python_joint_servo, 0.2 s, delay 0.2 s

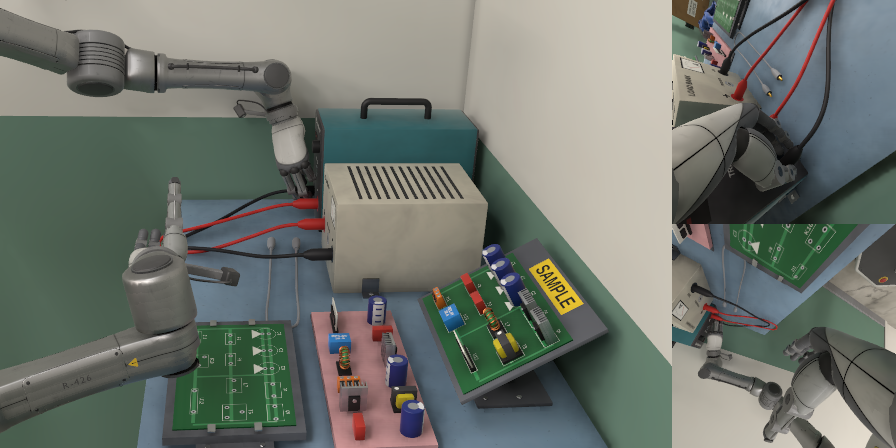R joints 16 13 -14 88 -82 80 -64, 516 19 224, 6 88 47, -26 47 -84, 104, tips 9 -10 133, 25 112 135, 7 113 135, -11 113 131. L joints 46 45 -25 46 73 -70 -108, 750 542 60, 40 35 -85, -2 93 37, 24, tips 15 -30 134, 27 -71 136, 7 -70 135, -11 -46 61. Torso joints 819. Base. Camera 604 -1140 723, 12 91 -40, 99 -11 4
right.servo_j([0.277, 0.233, -0.241, 1.541, -1.440, 1.398, -1.116])
right.gripper.move(0.104)
right.move_thumb(0.009, -0.010, 0.133)
right.move_index(0.025, 0.112, 0.135)
right.move_middle(0.007, 0.113, 0.135)
right.move_ring(-0.011, 0.113, 0.131)
left.servo_j([0.805, 0.783, -0.437, 0.804, 1.268, -1.216, -1.890])
left.gripper.move(0.024)
left.move_thumb(0.015, -0.030, 0.134)
left.move_index(0.027, -0.071, 0.136)
left.move_middle(0.007, -0.070, 0.135)
left.move_ring(-0.011, -0.046, 0.061)
torso.move(0.819)
base.move(0.000, 0.000, 0.000)

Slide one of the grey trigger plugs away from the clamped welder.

right.servo_j([0.276, 0.233, -0.241, 1.543, -1.440, 1.398, -1.115])
left.servo_j([0.716, 0.860, -0.402, 1.076, 1.253, -1.282, -1.724])
left.gripper.move(0.030)
left.move_thumb(0.015, -0.028, 0.134)
left.move_index(0.026, -0.075, 0.136)
left.move_middle(0.007, -0.075, 0.135)
left.move_ring(-0.011, -0.044, 0.070)
